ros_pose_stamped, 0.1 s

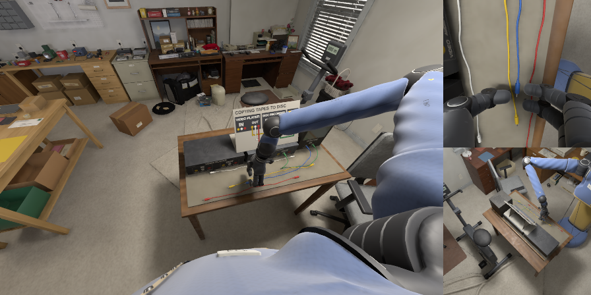R 512 -283 60, 0 12 -99, -100 2 0, 20, tips 0 -22 158, 15 20 160, -15 20 160. Base. Camera 132 -25 810, 65 -15 -75, -23 -97 0
pose: {position: {x: 0.5122, y: -0.2833, z: 0.0601}, orientation: {x: -0.699, y: 0.712, z: 0.045, w: 0.043}}
gripper: {position: 0.0197}
thumb: {thumb_x: 0.0000, thumb_y: -0.0218, thumb_z: 0.1581}
index: {index_x: 0.0152, index_y: 0.0205, index_z: 0.1601}
middle: {middle_x: -0.0152, middle_y: 0.0205, middle_z: 0.1601}
base: {forward: 0.0000, left: 0.0000, turn_left: 0.000}

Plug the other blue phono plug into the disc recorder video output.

pose: {position: {x: 0.5119, y: -0.2841, z: 0.0450}, orientation: {x: -0.699, y: 0.713, z: 0.045, w: 0.043}}
gripper: {position: 0.0147}
thumb: {thumb_x: 0.0000, thumb_y: -0.0189, thumb_z: 0.1576}
index: {index_x: 0.0152, index_y: 0.0175, index_z: 0.1596}
middle: {middle_x: -0.0152, middle_y: 0.0176, middle_z: 0.1595}
base: {forward: 0.0001, left: 0.0000, turn_left: 0.000}
